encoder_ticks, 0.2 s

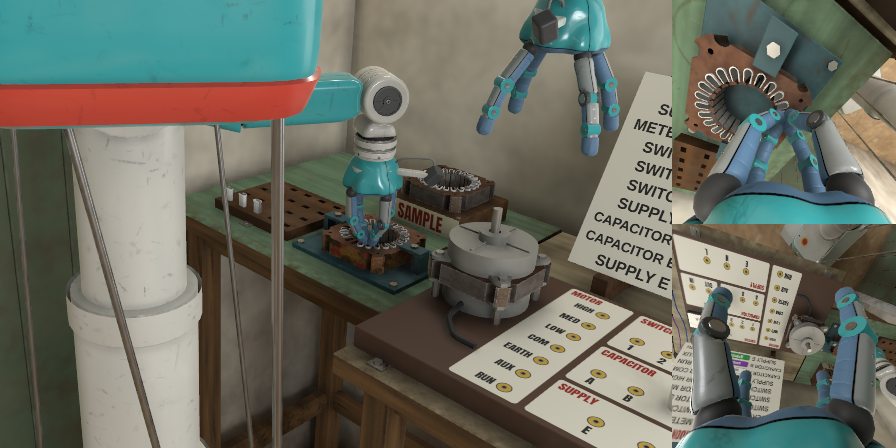R joints 82 22 -80 88 84 -82 -8, 420 -6 321, 0 0 -100, 0 100 0, 126, tips 0 -73 123, 72 0 123, 0 72 123, -72 0 123. L joints 2 4 1 90 4 -91 104, 352 312 56, 1 0 -100, 26 -97 0, 3, tips 0 8 123, 5 0 123, 0 -8 123, -5 0 123. Torso joints 681. Base. Camera -24 -689 534, 28 87 -40, 96 -28 6
2981,2294,1141,3048,3005,1112,1960,126,0,-73,123,72,0,123,0,72,123,-72,0,123,2069,2096,2063,3074,2095,1009,3234,3,0,8,123,5,0,123,0,-8,123,-5,0,123,681,0,0,2048

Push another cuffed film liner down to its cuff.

2981,2292,1141,3047,3004,1112,1960,126,0,-73,123,72,0,123,0,72,123,-72,0,123,2057,2113,2064,3119,2111,972,3240,11,0,16,123,13,0,123,0,-15,122,-14,0,122,681,0,0,2048
